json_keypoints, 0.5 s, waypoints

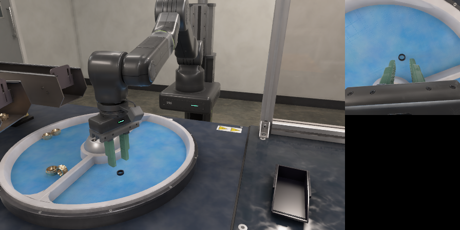R 806 27 890, 0 0 -100, 93 -36 0, 29. Camera 1281 339 1232, -87 -31 -38, -33 94 -1
{"arm": {"points": [806.2, 27.3, 1009.7, 782.7, 35.9, 889.8, 828.9, 18.1, 889.7]}}

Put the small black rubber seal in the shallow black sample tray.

{"arm": {"points": [803.9, 27.3, 975.7, 780.5, 35.9, 855.8, 826.6, 18.2, 855.6]}}
